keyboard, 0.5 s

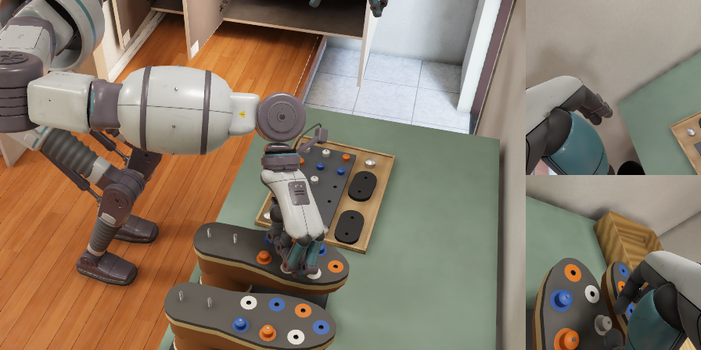R 36 868 697, -26 96 -14, 43 -2 -90, 12, tips 24 36 134, 26 80 135, 9 55 87. L 187 706 1304, 0 100 0, -97 0 26, 119, tips 22 14 152, 30 -130 154, 6 -130 154. Base. Camera 1052, 0 69 73, 100 0 0

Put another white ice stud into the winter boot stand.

R> d21 r18 w99 i4 l7 x3 index 0 -1 0 middle 0 -1 2
